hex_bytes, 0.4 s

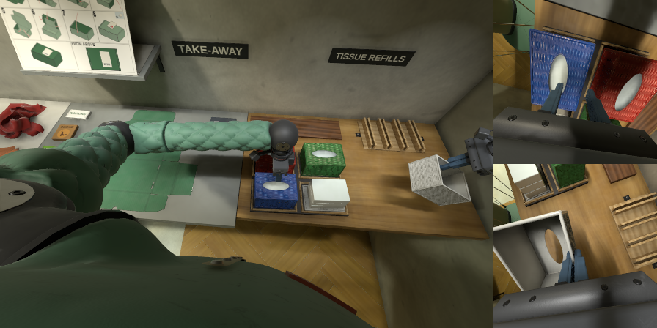R 663 632 388, -44 88 17, 22 -8 97, 2. L 112 693 395, 5 100 -2, 6 1 100, 44. Base. Camera 825, 0 85 53, 100 1 0

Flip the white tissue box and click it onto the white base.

AC97E58D1739B788C7FEF6B68876228D548F8CE804800800800
